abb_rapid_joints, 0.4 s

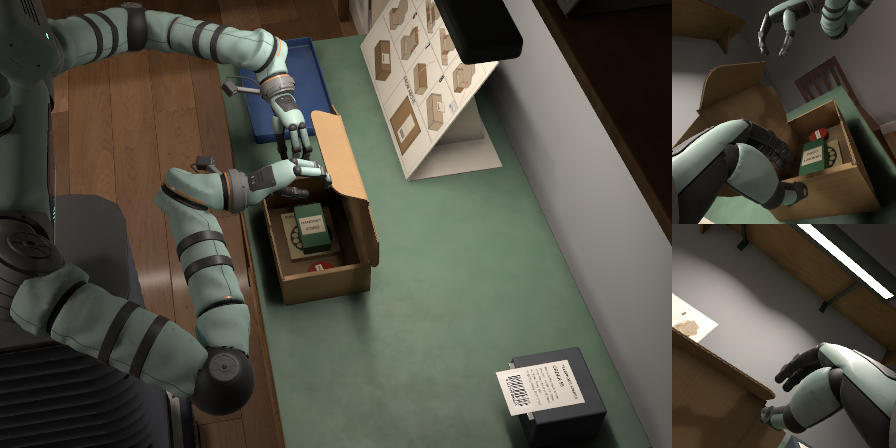R joints 68 49 -55 139 37 -119 129, 505 -83 1053, 70 18 -69, 71 -12 69, 30, tips 13 18 105, 18 61 106, 4 61 105. L joints 44 57 -33 101 124 -59 -17, 499 135 902, -7 -45 -89, -44 81 -38, 28, tips 13 -19 105, 19 -60 105, 3 -60 105. Torso joints 208. Base. Camera 363 -1068 2095, 12 65 -75, 98 -19 -1
T_ROB_R: MoveAbsJ [67.7,49.2,-55.3,138.8,37.1,-118.7,129.5], vmax, fine, tool0;
T_ROB_R: g_MoveTo 30.4;
T_ROB_R: Set_thumb [12.8,18.2,104.8];
T_ROB_R: Set_index [18.3,61.3,105.6];
T_ROB_R: Set_middle [3.6,61.1,105.4];
T_ROB_L: MoveAbsJ [43.9,57.3,-32.9,101.0,123.9,-58.6,-17.1], vmax, fine, tool0;
T_ROB_L: g_MoveTo 27.9;
T_ROB_L: Set_thumb [12.6,-19.0,104.6];
T_ROB_L: Set_index [18.6,-59.5,105.3];
T_ROB_L: Set_middle [3.2,-59.6,105.5];
Set_torso [208.0];
Set_base [0.0,0.0,0.0];

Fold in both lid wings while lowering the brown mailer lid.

T_ROB_R: MoveAbsJ [59.1,67.0,-48.1,142.6,34.9,-92.6,135.8], vmax, fine, tool0;
T_ROB_R: g_MoveTo 30.9;
T_ROB_R: Set_thumb [12.9,17.8,104.9];
T_ROB_R: Set_index [18.8,61.2,105.7];
T_ROB_R: Set_middle [3.7,61.1,105.6];
T_ROB_L: MoveAbsJ [36.0,61.4,-27.1,103.4,127.4,-49.9,-12.1], vmax, fine, tool0;
T_ROB_L: g_MoveTo 28.7;
T_ROB_L: Set_thumb [12.7,-18.5,104.6];
T_ROB_L: Set_index [18.5,-59.7,105.3];
T_ROB_L: Set_middle [3.2,-59.8,105.5];
Set_base [-0.1,0.0,0.0];
